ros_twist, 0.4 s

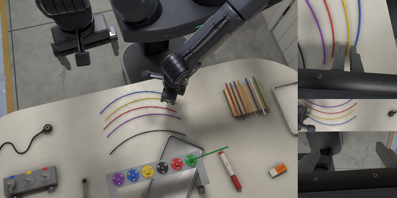R 350 -352 371, 0 0 -100, 0 -100 0, 110. L 399 -146 46, -1 -3 -100, -82 57 -1, 9. Camera 698 -320 941, -33 11 -94, 32 95 -1

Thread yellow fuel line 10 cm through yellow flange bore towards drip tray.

right_twist: {linear: {x: 0.000, y: 0.000, z: 0.000}, angular: {x: 0.00, y: 0.00, z: 0.00}}
right_gripper: {position: 0.110}
left_twist: {linear: {x: -0.003, y: 0.000, z: -0.025}, angular: {x: 0.06, y: -0.01, z: -0.01}}
left_gripper: {position: 0.010}
